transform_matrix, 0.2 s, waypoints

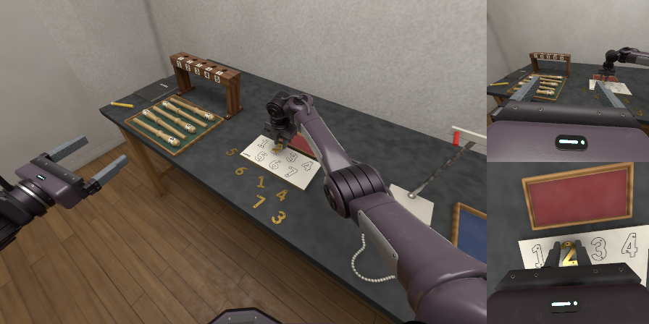R 720 -194 39, 19 -19 -96, -69 -72 0, 29. L 466 283 283, 87 -48 -7, -49 -87 -8, 110. Camera 134 -4 598, 66 -5 -75, -7 -100 0
right matrix: 0.697 -0.693 0.186 0.720 -0.668 -0.721 -0.185 -0.194 0.262 0.005 -0.965 0.039; gripper: 0.029
left matrix: 0.025 -0.488 0.872 0.466 -0.102 -0.869 -0.484 0.283 0.994 -0.077 -0.071 0.283; gripper: 0.110

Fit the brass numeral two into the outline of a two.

right matrix: 0.697 -0.693 0.186 0.719 -0.668 -0.721 -0.185 -0.193 0.262 0.005 -0.965 0.039; gripper: 0.025
left matrix: 0.024 -0.488 0.872 0.466 -0.103 -0.869 -0.484 0.283 0.994 -0.078 -0.071 0.283
